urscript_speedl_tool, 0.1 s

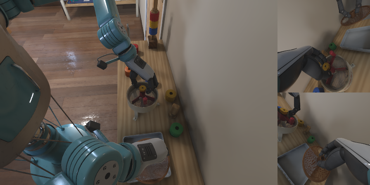R 23 432 87, 0 100 0, 95 1 33, 13, tips 15 32 124, 24 60 125, 6 60 124. L 10 450 344, 0 100 0, -93 0 37, 33, tips 15 -23 124, 24 -71 125, 6 -70 125. Base. Camera 586, -1 81 58, 100 1 0

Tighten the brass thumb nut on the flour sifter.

speedl(in_tool([0.000, 0.000, 0.000, 0.00, 0.00, 0.00]), a=5) # right
rq_move(255) # right
set_thumb([0.000, 0.000, 0.000]) # right
set_index([0.000, 0.000, 0.000]) # right
set_middle([0.000, 0.000, 0.000]) # right
speedl(in_tool([-0.004, -0.009, -0.003, -0.01, 0.00, -2.25]), a=5) # left
rq_move(167) # left
set_thumb([0.000, 0.000, 0.000]) # left
set_index([0.000, 0.000, 0.000]) # left
set_middle([0.000, 0.000, 0.000]) # left
set_base([0.000, 0.000, 0.00])
